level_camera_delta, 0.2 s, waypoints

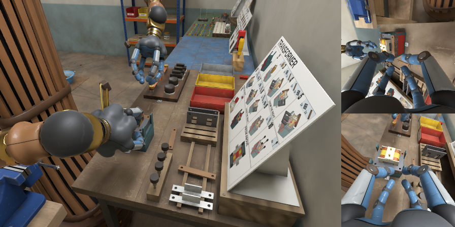R -126 397 480, 17 60 78, 74 44 -51, 36, tips 0 -28 179, 28 0 179, 0 28 178, -28 0 179. L -103 357 750, -17 71 -68, -57 50 66, 35, tips 0 27 179, 28 0 179, 0 -28 179, -27 0 179. Base. Camera 542, 0 58 82, 100 0 0

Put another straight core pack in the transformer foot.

R523494493487491491501t500500500i500500500m500500500r500500500 L500500500500500500501t500500499i500500500m500500500r500500500 B500500500
